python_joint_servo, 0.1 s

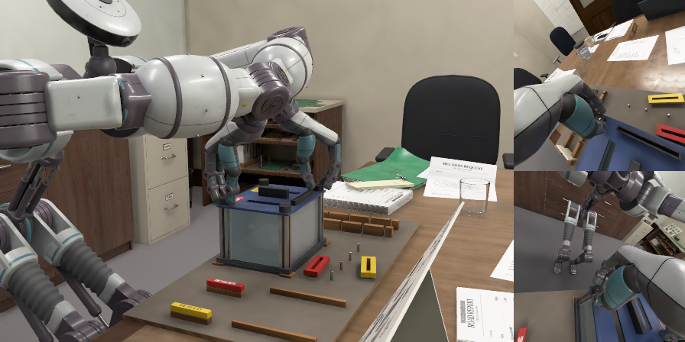R joints 135 45 -94 108 133 -88 -87, 587 -112 915, 0 -1 -100, -85 52 -1, 18, tips 21 38 154, 34 76 155, 9 76 155. L joints 145 30 -105 112 73 -101 125, 728 74 915, 0 0 -100, -68 -73 0, 17, tips 22 -39 154, 34 -76 155, 9 -76 155. Torso joints 275. Base. Camera 1177 -1154 1223, -43 88 -21, 90 44 -1
right.servo_j([2.353, 0.790, -1.638, 1.878, 2.318, -1.540, -1.516])
right.gripper.move(0.018)
right.move_thumb(0.021, 0.038, 0.154)
right.move_index(0.034, 0.076, 0.155)
right.move_middle(0.009, 0.076, 0.155)
left.servo_j([2.527, 0.532, -1.827, 1.958, 1.266, -1.769, 2.183])
left.gripper.move(0.017)
left.move_thumb(0.022, -0.039, 0.154)
left.move_index(0.034, -0.076, 0.155)
left.move_middle(0.009, -0.076, 0.155)
torso.move(0.275)
base.move(0.000, 0.000, 0.000)

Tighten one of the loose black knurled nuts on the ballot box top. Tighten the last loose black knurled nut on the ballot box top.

right.servo_j([2.354, 0.799, -1.638, 1.884, 2.316, -1.524, -1.493])
right.gripper.move(0.003)
right.move_thumb(0.021, 0.039, 0.153)
right.move_index(0.034, 0.072, 0.155)
right.move_middle(0.009, 0.074, 0.155)
left.servo_j([2.541, 0.538, -1.840, 1.965, 1.265, -1.744, 2.154])
left.gripper.move(0.001)
left.move_thumb(0.021, -0.040, 0.154)
left.move_index(0.033, -0.072, 0.155)
left.move_middle(0.009, -0.075, 0.155)
